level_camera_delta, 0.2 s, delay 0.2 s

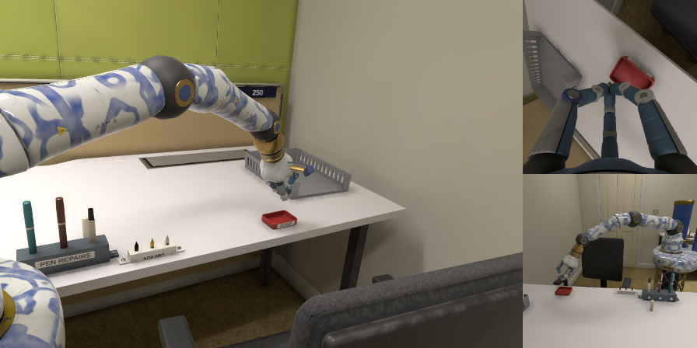R 98 399 978, 30 84 46, -77 50 -41, 1, tips 0 -10 146, 8 4 147, -6 3 146. Base. Camera 495, 3 34 94, 100 -9 0

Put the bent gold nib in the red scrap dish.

R498506499500500500499t501510494i489491493m504497498
